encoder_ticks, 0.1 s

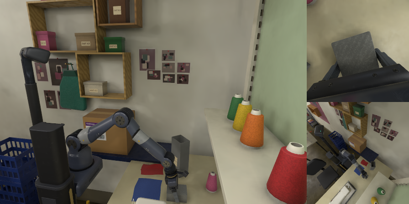R joints 94 65 61 3 39 -10, 24 -628 23, 1 -26 -97, -100 -7 0, 93. Torso joints 527. Camera -844 -664 807, 95 19 -26, 20 -98 0
3117,2787,2747,2082,2487,1931,93,527

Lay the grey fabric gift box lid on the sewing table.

3116,2787,2747,2078,2486,1934,100,527
